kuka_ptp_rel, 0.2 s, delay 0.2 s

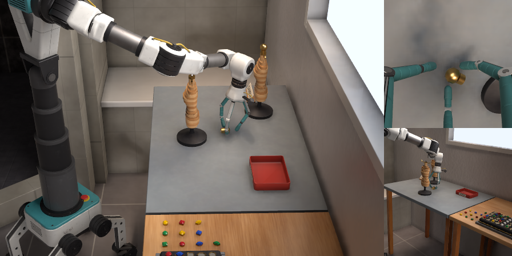R joints 47 62 -63 70 81 -78 -138, 491 -570 22, -11 9 -99, -79 60 14, 50, tips 0 -31 199, 27 15 199, -27 16 199. Torso joints 482. Base. Camera -1046 -1783 1285, 62 57 -54, 68 -73 0

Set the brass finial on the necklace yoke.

GRIP(49.8)
